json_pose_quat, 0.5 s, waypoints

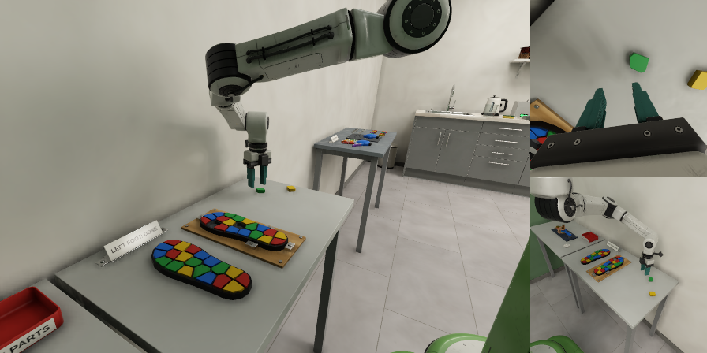R 732 -209 60, 0 0 -100, -50 -87 0, 44. Base. Camera 361 640 414, 35 -88 -33, -92 -38 3
{"arm": {"position": [0.732, -0.209, 0.060], "rotation": [0.002, -0.966, 0.260, 0.002], "gripper": 0.044}, "base": [0.000, 0.000, 0.000]}

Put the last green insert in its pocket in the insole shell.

{"arm": {"position": [0.740, -0.263, 0.041], "rotation": [-0.002, -0.950, 0.312, 0.001]}}
